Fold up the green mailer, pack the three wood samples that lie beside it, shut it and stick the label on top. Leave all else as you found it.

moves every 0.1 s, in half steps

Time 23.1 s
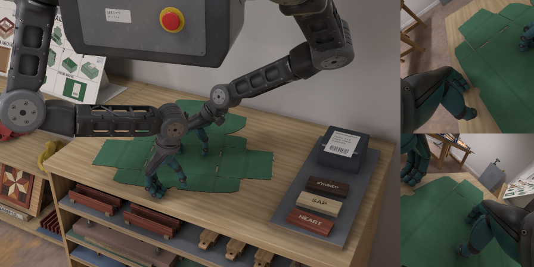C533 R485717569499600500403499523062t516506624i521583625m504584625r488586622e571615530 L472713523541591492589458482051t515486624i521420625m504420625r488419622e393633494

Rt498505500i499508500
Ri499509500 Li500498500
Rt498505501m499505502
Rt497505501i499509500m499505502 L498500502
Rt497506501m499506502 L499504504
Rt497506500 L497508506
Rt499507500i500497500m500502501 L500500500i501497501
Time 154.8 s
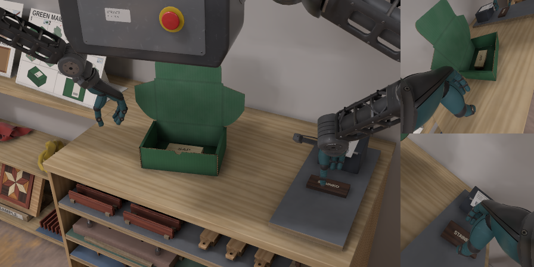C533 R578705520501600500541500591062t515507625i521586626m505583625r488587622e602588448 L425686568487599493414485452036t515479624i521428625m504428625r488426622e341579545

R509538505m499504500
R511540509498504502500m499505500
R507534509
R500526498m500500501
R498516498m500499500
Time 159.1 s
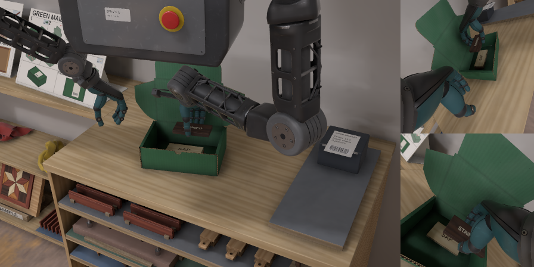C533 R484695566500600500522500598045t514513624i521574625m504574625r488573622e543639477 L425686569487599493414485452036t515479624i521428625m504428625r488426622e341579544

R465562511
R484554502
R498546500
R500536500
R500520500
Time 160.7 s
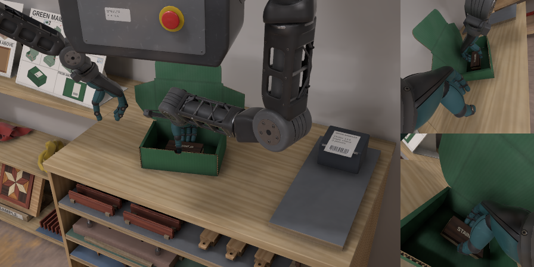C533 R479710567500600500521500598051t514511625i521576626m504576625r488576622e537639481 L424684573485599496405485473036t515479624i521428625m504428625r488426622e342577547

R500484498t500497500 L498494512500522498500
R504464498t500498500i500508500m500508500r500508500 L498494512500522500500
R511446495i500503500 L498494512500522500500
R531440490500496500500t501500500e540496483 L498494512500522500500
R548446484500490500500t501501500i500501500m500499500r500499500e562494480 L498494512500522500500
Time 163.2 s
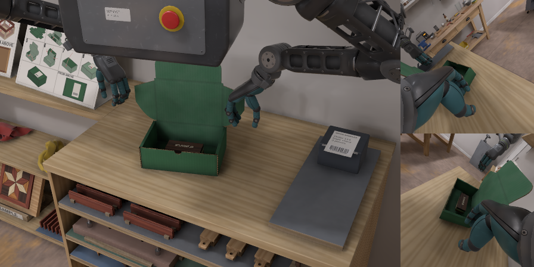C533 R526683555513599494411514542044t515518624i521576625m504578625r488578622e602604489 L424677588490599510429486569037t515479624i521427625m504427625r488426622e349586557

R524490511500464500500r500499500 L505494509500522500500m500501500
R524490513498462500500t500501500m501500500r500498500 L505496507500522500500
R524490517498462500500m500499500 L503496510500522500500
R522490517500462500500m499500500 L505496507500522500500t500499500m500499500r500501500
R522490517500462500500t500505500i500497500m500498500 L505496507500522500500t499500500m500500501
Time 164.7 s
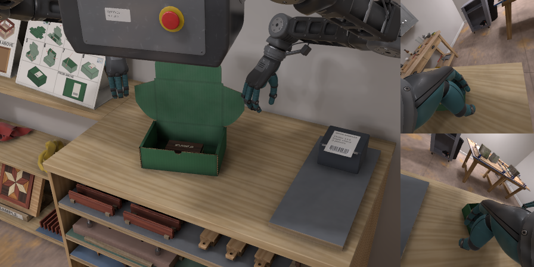C533 R540676568511599508419514443036t515522625i521572625m504573625r488573622e600600511 L428674595499599515484485598034t515478624i521428625m504429625r488428622e360594566

R502492518500464500500t500501500m499500500 L505498509500522500500
R498494516502462500500m500499500 L505500507500522500500i500501500
R498494518502462500500m500499500r500499500 L509500507500520498500i500499500r500502500
R496494519500464500500 L517498504500512500500t500495499i500502500m500501500
R492496517500464500500t500501500 L526498501t500498500i500503500m500503500r500502500
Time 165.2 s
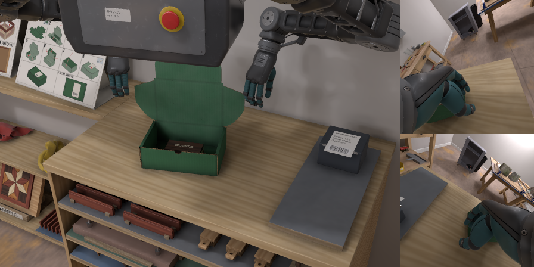C533 R539674573507599512443514419034t515522625i521572625m504572625r488572622e595600520 L430674597502599515501485599032t515476624i521429625m504429625r488430622e364596569

R490498513502462500500i500499500m500499500 L530500498t500496500i500502500m500501500
R485498512502464500500m500500501r500497500 L530502496500500500500t500499500i500503500m500503500r500502500
R474498513500478498500t500506499i500497500m500499500 L533500494t500497500m500501500
R457498514t500504500i500496500m500496500r500497500 L535500491t500500501m500502500r500502500e520506514
R445500511500498500500t500505499i500498499m500498499r500498500 L533500492t500496500i500502500
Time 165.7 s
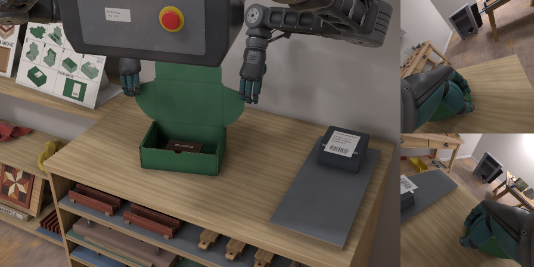C533 R533673577504599514464515408028t515527624i521569625m504570625r488569621e589601528 L439674595502599515502485599024t515472624i520433625m504432625r488432622e369599572

R443502509t500501500i500497500m500496500r500497500 L531500492t500501500i501499500m500499500r500501500
R446500507t500503499m500499500r500498500 L531500490t500501500i501501500m500501500
R452500506t499500500m500498500e475504521 L527500492t500501500i500501500
R472500504t500504499i500498499 L516500496m500502500
Rt500497501i500499500m499500500 L504500499
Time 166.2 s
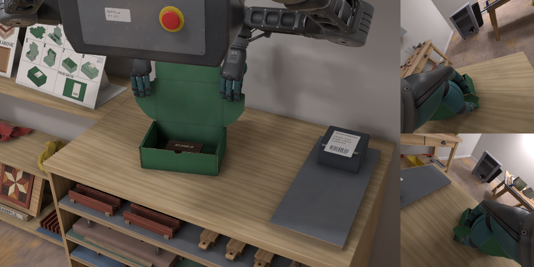C533 R520674579504599514465515408021t515530624i521565625m504567625r488566621e581603534 L446674594502599515502485599023t515472624i521434625m504434625r488433622e373601574

Rt500503500i500497500m500499500
R500500500t500502501m500496500r500496500 Lt500495500i500504500m500505500r500505500
Rt500504500i500496500m500495500r500495500
Rt500503500i500496500m500495500r500495500 Lt500495500i500504500m500505500r500505500
Rt500504500i500496500m500495500r500498500 Lt500495500i500504500m500505500r500505500
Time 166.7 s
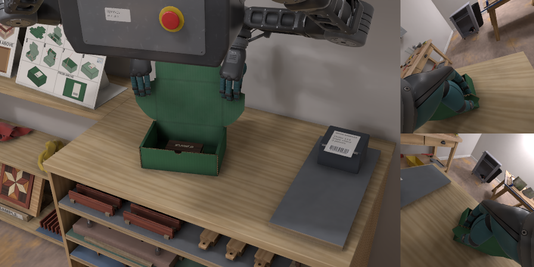C533 R520674579504599514465515408014t515533624i521561625m504562625r488562622e581603534 L446674594502599515502485599014t515467624i521438625m504439625r488438622e373601574

Ri500496500m500495500r500501500 Lt500496500i500504500m500505500r500505500
Rt500503500i500496500m500495500 Lt500495500i500505500m500505500r500505500
Rt500504500i500495500m500495500 Lt500495500i500505500m500505500r500500499
Ri500495500m500495500 Lt500500499i500505500m500505500r500499500
Rt500504500i500495500m500499500 Lt500501500i500505500m500500499
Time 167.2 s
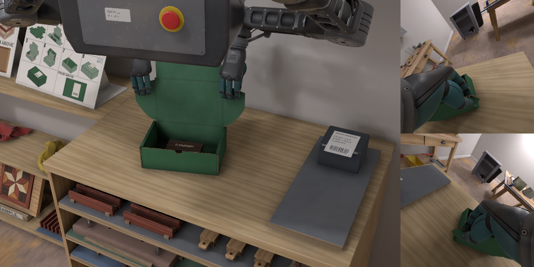C533 R520674579504599514465515408002t515537625i521554625m504555626r488563622e581603534 L446674594502599515502485599003t515463625i521446625m504445626r488441621e373601574

Rt500504499i500499499m500498499r500499500 Lt500494498i500501499m500502498
Rt501510496i500496498m500497498r500498499 Lt501486496i500503498m500503498r500502499
Rt501516493i499493496m501494497 Lt502481494i500506497m500505498r500503499
Rr500498499 Lt502483494i499508497m501507498
Ri499491496m501493497r500499500 Li499509496m501507497
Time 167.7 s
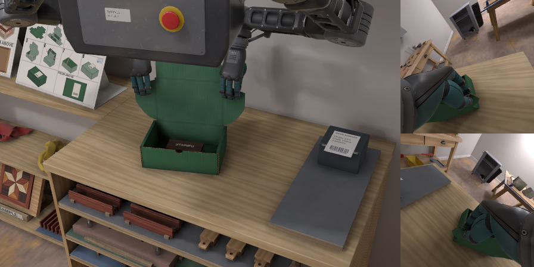C533 R520674579504599514465515408000t515540623i520553625m504555625r488561621e581603534 L446674594502599515502485599000t515460624i521447625m504445626r487442622e373601574

Ri500491497 Lr500502499
Rt502514495
Ri500492497
hold
R499500496502506500500 L499500496502494498500
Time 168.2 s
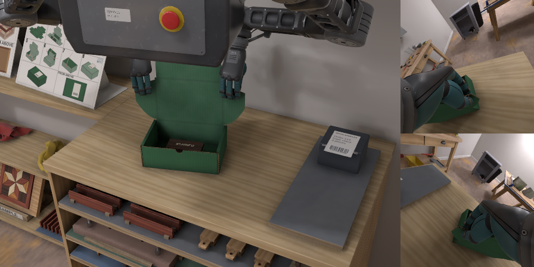C533 R520674579504599514464515408000t516539624i521552625m505554625r488561621e581603534 L446674594502599515501485599000t515460624i521448624m504445625r487443621e373601574

R496500482506520501500 L500500482505482495500
R490500471508532503500 L498500470507470495500
R488502467511536505500 L500500466507464495500
R487502474511536505500 L500500470507464493500
R487502475509536507500 L502500471507464491500
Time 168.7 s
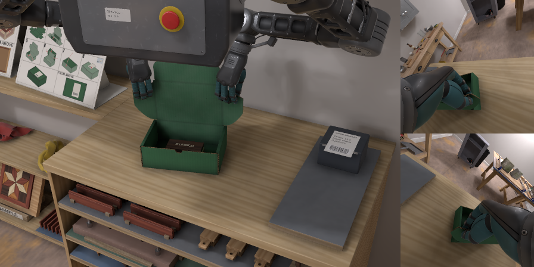C533 R518674572507598521439521424000t516539624i521552625m505554625r488561621e588605524 L446674586502598522473479594000t515460624i521448624m504445625r487443621e365599567

R485502476509536507500 L507502473507464489500
R483504478509536507500 L509502475507464489500i499507497
R481504480509536507500 L509502477507464489500
R482504482509536509500 L509502479507464489500
R482506484509534509500 L511504478505464489500
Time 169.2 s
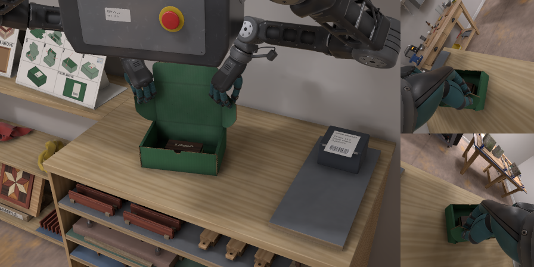C533 R514675567509596526416522451000t516539624i521552625m505553625r488561621e593607513 L447675580502596528441478578000t516460624i520447624m504446625r487444621e356596560

R482506484509534509500 L511504478505464489500
R482506486509536509500 L512504480506466487500
R482506486509536511500t501516494i499493497m500497498r500499500 L512504480506466487500
R482506488511536511500 L512506482506466487500
R480508488511536511500 L512506482506466487500
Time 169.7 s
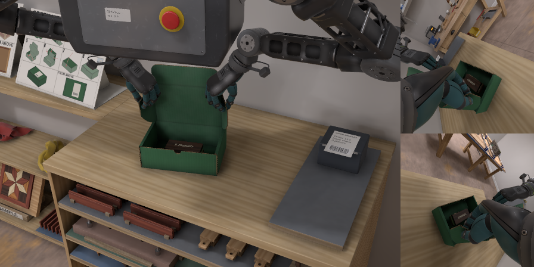C533 R510676564511594532403517483000t516539624i521552625m505552624r488560621e596609502 L450676576502594534417483553000t516460624i520447624m504447625r487444621e351594553

R480508488509534511500 L512506484504466487500
R481508492509534511500 L512506484504466487500
R481508494511534511500 L512506486506466485500
R479508495513534510500 L514506486508466485500
R479508497514534512500 L514506486508466485500
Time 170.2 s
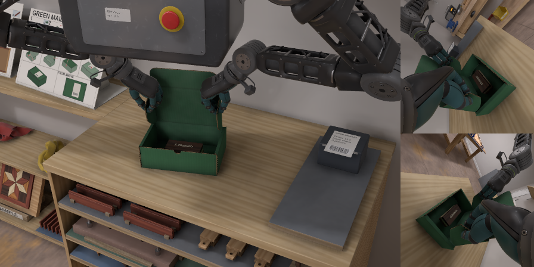C533 R505677562512592538401507516000t516539624i521553625m505552624r488560621e594614491 L454678572503592539403493523000t515460624i520447624m504447625r487444621e349596545

R481508496514534514500 L514506486508468483500
R481508496514534512500m500499500r500499500 L514508486508468483500
R483510494514534512500 L514510486508468485500
R487516490517528510500 L508514485512474486500
R490524481524514501500 L501522478523488491500
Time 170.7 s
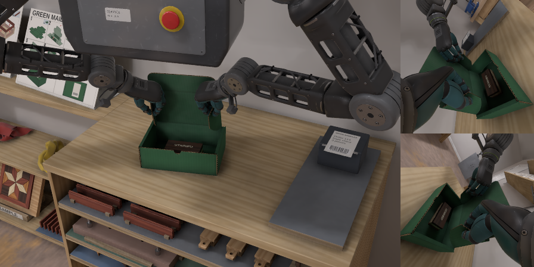C533 R501679561514587547409492542000t515539624i521553625m505552625r488559621e585622474 L457680570506587549400508497000t515460624i520447625m504447625r487444621e350605526

R493532475531502492500 L494532470532500496500
R499536474531494488500 L490536467532506500500
R501536476526488485500 L486536470531512506500t501484494i500509497m500503499
R506532481519484477500 L487530475528518515500
R508528485515480474500 L484526482525522519500
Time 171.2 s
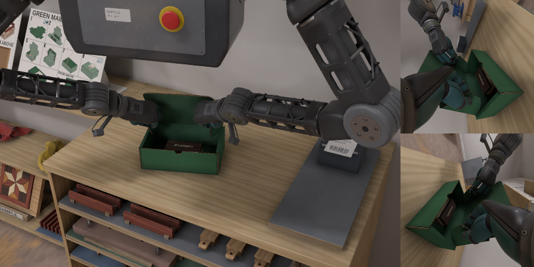C533 R502686555519571568405497530000t515539624i521553625m505552625r488558621e579622460 L454687564508571570400503509000t515460624i520447625m504447625r487444621e354608502

R511524489515478472500 L483522490523524519500
R513520490511480476500 L485516494518520516500
L490508497509510511500
R504504499501498496500 L498502500
hold
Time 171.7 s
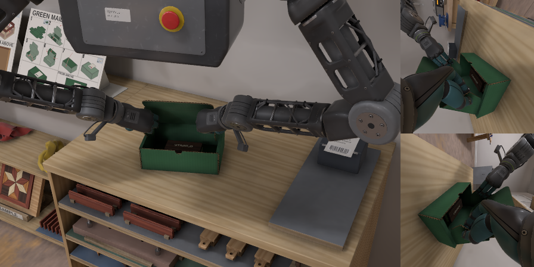C533 R504689553520564575402508520000t515539624i521553625m505553625r488558621e581621460 L452689563510564576402491520000t515460624i520447625m504447625r487444621e353607503

hold
R498502502500498500500t501509497i500495498
R499502506t500502500i500499500m500499500
R501502506500496500500t500498500i500502500m500502500r500502500
R501500504t500500499i500501500m500501500r500501500
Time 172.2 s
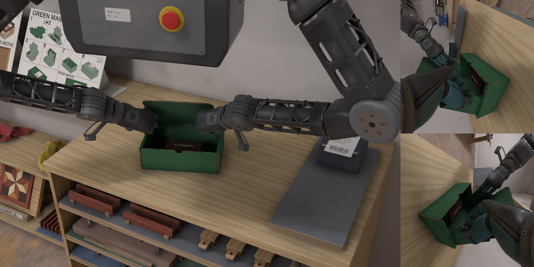C533 R503689554519564575402508517002t515537624i521554625m504553625r488559621e582621461 L452689563510564576402491520000t515460624i520447625m504447625r487444621e353607503

R501500504500496502500t500499499i500503500m500503500r500503500
R500498500t500501500i500501500m500501500r500501500
R499494496500500502500t500492500i500509500m500510500r500508500
R499490490501502504500i500508500m500508500r500505500
R498486482501504506500t500488499i500510500m500510500r500505501
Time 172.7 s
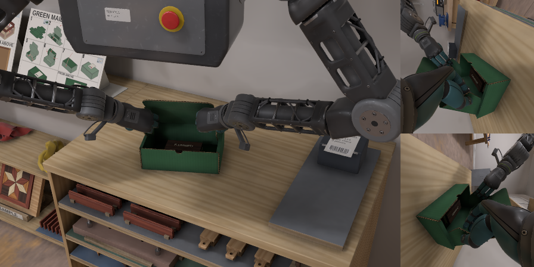C533 R503687553517564575402505517018t515529624i521563625m504563625r488566621e583620461 L452689563510564576402491520000t515460624i520447625m504447625r487444621e353607503

R501480474501506506500t500494500
R504476465501506508500t500496500i500506500m500506500r500504500
R515474462501508510500t500498501i500505501m500505501r500505500 L502502500502500500500
R540480469501508510500i500504500 L503510496508498497500
R562488480501508508500t500497500i500504500m500504500r500504500 L503520490516496496500
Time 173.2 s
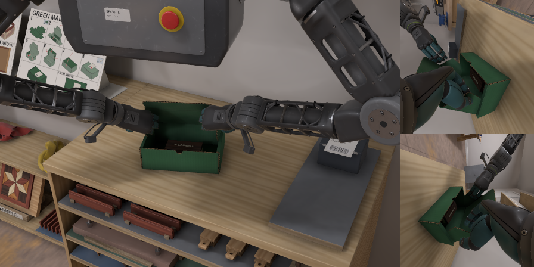C533 R509682544516565575403497523033t515522624i521571625m504571626r488572622e583614448 L452690563510561579402492519000t515460624i520447625m504447625r487444621e355608498

R557492489497510508500 L502526486520496495500
R535496493493514511500t500497500i500503500m500503500r500502500 L500528484520496497500
R520496499488518516500t500497500i500503500m500503500r500503500 L496530482518494500500t502485494i500510495
R512498500482522520500t500496500i500503500m500504500r499505500 L496526482518494498500e630500411
R510498503480524521500i500503500r500504500 L496518488512496498500e581500455
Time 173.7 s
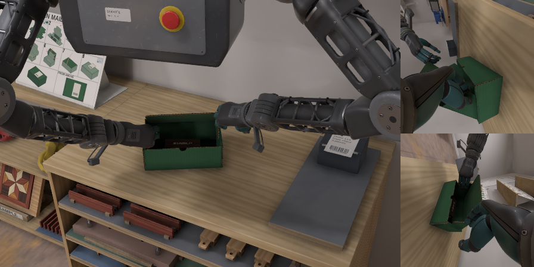C533 R517681543517575564409487539043t515518624i521576625m505576625r487577622e584608443 L452696560509546589401493513000t515459624i521446625m504447625r487444621e386611465

R504496503478524521500t500497500i500503500m499504500r500503500 Le532500484
R504496501478524521500t500496500i500504500m499505500r500503500
R506498499478524521500m500503500 Lt501487495i499512495
R506498497478526517500t501496500i500504500m500504500r500504500
R506496499477528511500
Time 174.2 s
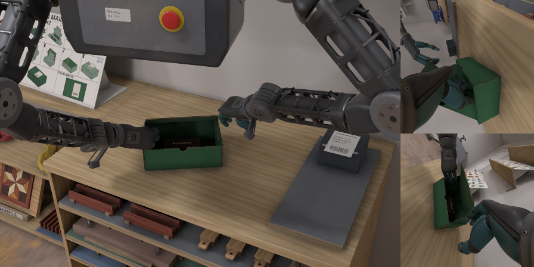C533 R518681542516588544424483563054t515512624i521581625m504582625r487582622e585608444 L451696560508545589401492513000t515459624i521446625m504447625r487444621e390611462

R506496499475528509500t500495500i500505500m500504500r500504500
R508496499475526507500t500497500i500503500
R508492499474526505500t500495500i500505500m500505500r500505500
R506492499472528506500t500497500i500502500m500503500r500503500
R506490501474528505500t500494500i500505500m500505500r500505500e490518515
